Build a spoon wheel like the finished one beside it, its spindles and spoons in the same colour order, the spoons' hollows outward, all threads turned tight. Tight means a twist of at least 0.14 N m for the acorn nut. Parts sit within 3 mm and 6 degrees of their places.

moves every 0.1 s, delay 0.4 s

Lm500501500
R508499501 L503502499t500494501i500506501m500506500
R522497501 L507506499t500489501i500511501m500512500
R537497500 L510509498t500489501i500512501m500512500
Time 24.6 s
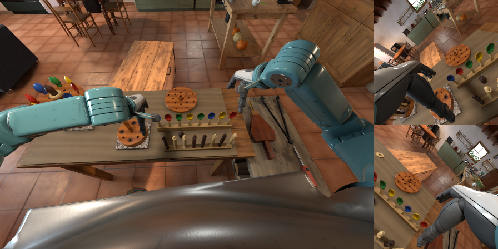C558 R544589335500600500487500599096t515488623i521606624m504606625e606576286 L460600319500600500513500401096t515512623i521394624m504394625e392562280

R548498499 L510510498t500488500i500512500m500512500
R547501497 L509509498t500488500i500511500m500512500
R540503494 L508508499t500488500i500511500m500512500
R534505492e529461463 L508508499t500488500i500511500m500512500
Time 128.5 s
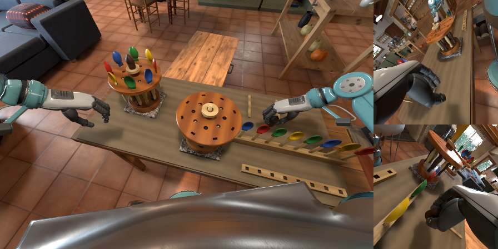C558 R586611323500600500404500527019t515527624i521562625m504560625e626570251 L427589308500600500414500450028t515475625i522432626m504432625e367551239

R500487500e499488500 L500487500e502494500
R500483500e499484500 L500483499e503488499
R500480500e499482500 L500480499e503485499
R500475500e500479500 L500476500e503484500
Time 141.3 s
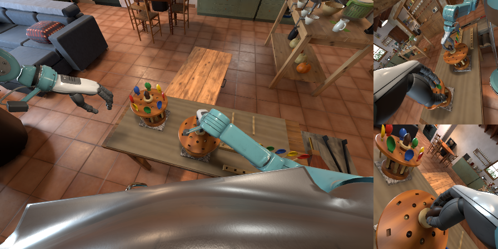C558 R515631328499600499506501600019t515530624i522563625m504564625e577605269 L426589322500600500414500450028t515475625i522432626m504432625e373561252

Rt502511497i499495498m500496498
Rt501509498i499496499m500497499
R500500501500496500500t500503500i500498500m500499500
R500500500500491500500t500499500i500501500m500501500
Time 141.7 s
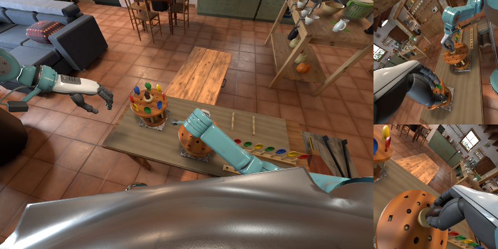C558 R515631329500600500542500591019t516529624i522563625m504564625e562608267 L426589322500600500414500450028t515475625i522432626m504432625e373561252

R501500500500484500500t500499500i500501500m500502500e520497503
R501500500500476500500t499499500i500502500m500503500
R500500500500464500500t499498500i500502500m500503500
R500500499500452500500t499497499i500504500m500504500
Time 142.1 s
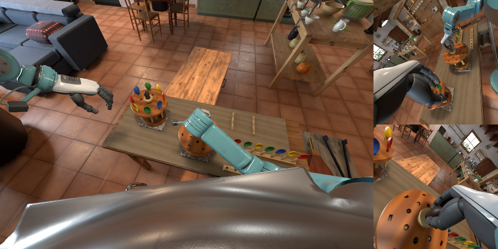C558 R515631329500600500539500592021t516528625i521563625m504564625e563607267 L426589322500600500414500450028t515475625i522432626m504432625e373561252

R501500499500446500500t499497499e556476514
R501500499500445500500i500503500m500502500
R500500499499445501500t499499500i500502500
R500500499499446501500
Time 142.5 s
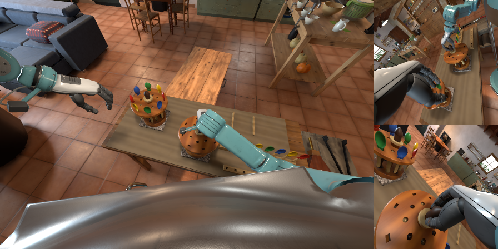C558 R515631329500600500498500600026t516525625i522566625m504568625e574606268 L426589322500600500414500450028t515475625i522432626m504432625e373561252

R501499500499446501500
R501499500499446501500
R501499501500446501500
R501499501500445501500e481488529
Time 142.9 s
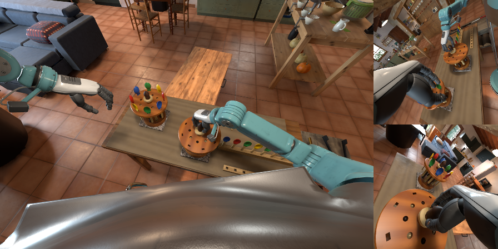C558 R516632328501600500427501569032t515523624i522569625m504570625e594594275 L426589322500600500414500450028t515475625i522432626m504432625e373561252

R500499501499445501500
R500499500499446500500
R500499501500446500500
R500500501500446500500
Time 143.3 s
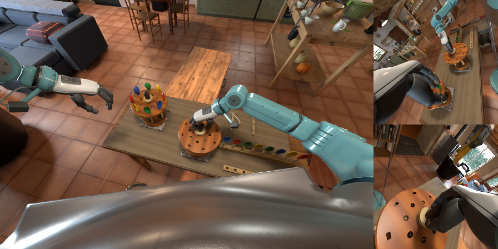C558 R516632328501600501400501497032t515523624i522570625m504570625e598583288 L426589322500600500414500450028t515475625i522432626m504432625e373561252

R500500501500446500500
R500500501500449500500
R500500501500468499500
R500500501501488499500
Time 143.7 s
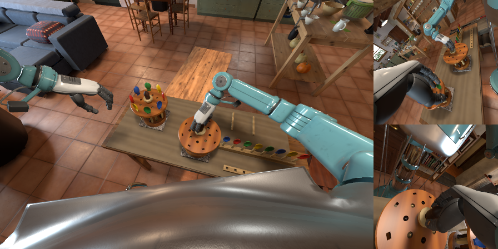C558 R516631328500600500432500427032t515523624i522570625m504570625e584579300 L426589322500600500414500450028t515475625i522432626m504432625e373561252

hold
hold
Rt500502500i500498500m500497500
Rt500505500i500496500m500495500
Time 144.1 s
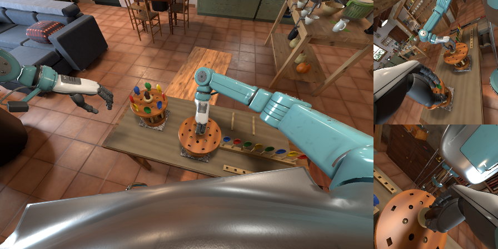C558 R517631329500600499483499402032t515523624i522570625m504570625e569574308 L426589322500600500414500450028t515475625i522432626m504432625e373561252

Ri500496500m500495500
Rt500504500i500495500m500495500
R500500500t500503500i499500500m500499500
Rt500503501
